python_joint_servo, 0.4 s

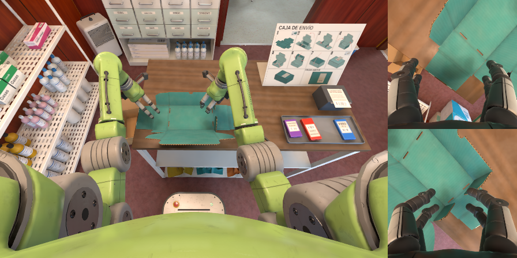R joints -10 -11 80 41 58 -132 104, 532 -77 121, 8 18 -98, 74 -67 -6, 60, tips 18 -40 147, 18 36 147, -18 36 147, -18 -37 147. L joints 11 -8 83 28 59 -125 75, 547 224 95, 8 -25 -97, -77 -63 9, 126, tips 18 74 147, 18 -74 147, -18 -74 146, -18 74 147. Torso joints 717. Base. Head 0 63. Camera 96 1 724, 45 0 -89, 0 -100 0
right.servo_j([-0.172, -0.187, 1.402, 0.722, 1.009, -2.299, 1.810])
right.gripper.move(0.060)
right.move_thumb(0.018, -0.040, 0.147)
right.move_index(0.018, 0.036, 0.147)
right.move_middle(-0.018, 0.036, 0.147)
right.move_ring(-0.018, -0.037, 0.147)
left.servo_j([0.194, -0.144, 1.452, 0.482, 1.026, -2.177, 1.314])
left.gripper.move(0.126)
left.move_thumb(0.018, 0.074, 0.147)
left.move_index(0.018, -0.074, 0.147)
left.move_middle(-0.018, -0.074, 0.146)
left.move_ring(-0.018, 0.074, 0.147)
torso.move(0.717)
base.move(0.000, 0.000, 0.000)
head.move(0.000, 1.098)

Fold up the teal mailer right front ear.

right.servo_j([-0.167, -0.165, 1.356, 0.745, 1.098, -2.305, 1.534])
right.move_thumb(0.018, -0.039, 0.147)
right.move_index(0.018, 0.038, 0.147)
right.move_middle(-0.018, 0.038, 0.147)
right.move_ring(-0.018, -0.038, 0.147)
left.servo_j([0.223, -0.027, 1.376, 0.434, 0.893, -2.059, 1.498])
left.move_index(0.018, -0.073, 0.147)
left.move_middle(-0.018, -0.074, 0.147)
